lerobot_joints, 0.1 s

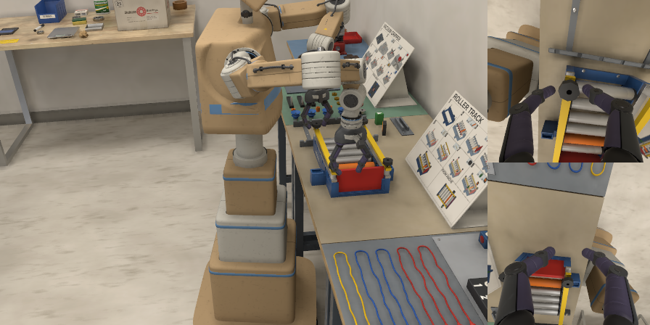R joints 116 43 -122 122 -69 8 -29, 332 -295 181, 0 0 -100, -97 -25 0, 43, tips 0 -30 146, 0 29 147. L joints 98 11 -112 130 -69 -7 47, 244 137 118, 0 0 -100, 93 36 0, 43, tips 0 30 146, 0 -30 147. Torso joints 575. Base. Camera 208 -1647 995, -12 86 -50, 99 11 -5
{"right_j1.pos": 116.2, "right_j2.pos": 42.8, "right_j3.pos": -121.9, "right_j4.pos": 122.3, "right_j5.pos": -68.6, "right_j6.pos": 8.4, "right_j7.pos": -28.6, "right_grip.pos": 34, "right_thumb_x.pos": 0.0, "right_thumb_y.pos": -30.1, "right_thumb_z.pos": 145.8, "right_index_x.pos": 0.0, "right_index_y.pos": 29.2, "right_index_z.pos": 146.8, "left_j1.pos": 98.4, "left_j2.pos": 10.9, "left_j3.pos": -112.1, "left_j4.pos": 129.8, "left_j5.pos": -69.0, "left_j6.pos": -7.0, "left_j7.pos": 47.2, "left_grip.pos": 34, "left_thumb_x.pos": 0.0, "left_thumb_y.pos": 29.9, "left_thumb_z.pos": 145.7, "left_index_x.pos": 0.0, "left_index_y.pos": -29.6, "left_index_z.pos": 146.5, "t1.pos": 574.8, "forward.pos": 0.0, "left.pos": 0.0, "turn_left.pos": 0.0}

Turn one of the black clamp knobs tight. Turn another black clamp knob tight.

{"right_j1.pos": 115.2, "right_j2.pos": 37.1, "right_j3.pos": -121.0, "right_j4.pos": 124.5, "right_j5.pos": -66.4, "right_j6.pos": 7.5, "right_j7.pos": -45.0, "right_grip.pos": 34, "right_thumb_x.pos": 0.0, "right_thumb_y.pos": -30.2, "right_thumb_z.pos": 145.8, "right_index_x.pos": 0.0, "right_index_y.pos": 29.5, "right_index_z.pos": 146.7, "left_j1.pos": 98.7, "left_j2.pos": 10.9, "left_j3.pos": -112.2, "left_j4.pos": 129.8, "left_j5.pos": -68.9, "left_j6.pos": -6.7, "left_j7.pos": 65.1, "left_grip.pos": 34, "left_thumb_x.pos": 0.0, "left_thumb_y.pos": 30.1, "left_thumb_z.pos": 145.7, "left_index_x.pos": 0.0, "left_index_y.pos": -29.8, "left_index_z.pos": 146.5, "t1.pos": 574.3, "forward.pos": 0.0, "left.pos": 0.0, "turn_left.pos": 0.0}
